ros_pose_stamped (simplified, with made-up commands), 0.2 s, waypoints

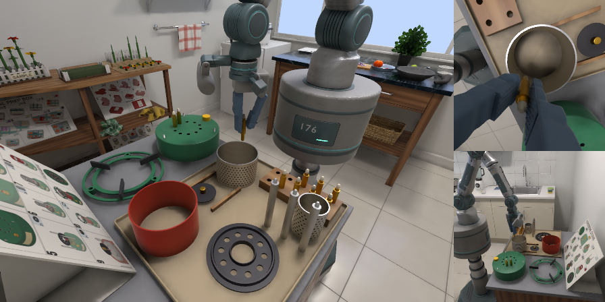R 393 -182 157, 0 1 -100, 58 -82 -1, 13. Base. Camera 917 19 454, -75 -35 -56, -43 90 2
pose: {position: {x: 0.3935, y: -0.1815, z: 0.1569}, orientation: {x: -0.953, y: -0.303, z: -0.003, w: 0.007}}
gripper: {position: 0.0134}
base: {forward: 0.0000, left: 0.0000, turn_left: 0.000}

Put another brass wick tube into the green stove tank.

pose: {position: {x: 0.3895, y: -0.2392, z: 0.1495}, orientation: {x: -0.952, y: -0.307, z: -0.002, w: -0.001}}
gripper: {position: 0.0084}
base: {forward: 0.0000, left: -0.0001, turn_left: 0.000}
